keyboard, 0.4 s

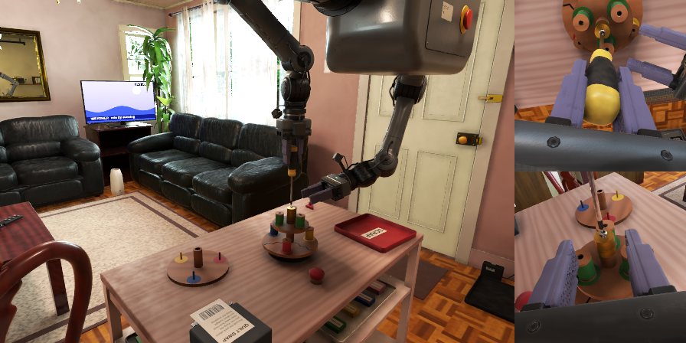R 169 343 954, -92 26 -31, -32 0 95, 47. L 108 219 935, 0 100 -1, 93 1 38, 27. Base. Camera 1330, 0 27 96, 100 -1 0

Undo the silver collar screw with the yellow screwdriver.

L> d1 w2 e50 x10
